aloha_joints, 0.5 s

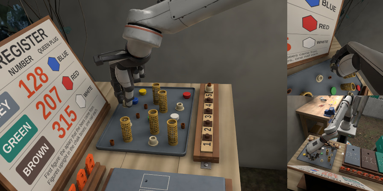R joints 6 31 83 -54 50 57, 775 -161 55, 3 -4 -100, 63 -77 5, 7, tips 21 52 176, 35 81 178, 9 79 177, -14 58 81, -31 59 73. Torso joints 431. Camera 479 542 498, 28 -82 -50, -96 -27 -9
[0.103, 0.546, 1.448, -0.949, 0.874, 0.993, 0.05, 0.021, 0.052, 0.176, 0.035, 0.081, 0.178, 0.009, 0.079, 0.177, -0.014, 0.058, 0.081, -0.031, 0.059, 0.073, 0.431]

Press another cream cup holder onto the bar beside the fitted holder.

[0.200, 0.246, 1.732, -0.782, 0.731, 0.754, 0.00, 0.025, 0.082, 0.164, 0.031, 0.064, 0.171, 0.008, 0.067, 0.171, -0.014, 0.061, 0.079, -0.030, 0.059, 0.072, 0.431]
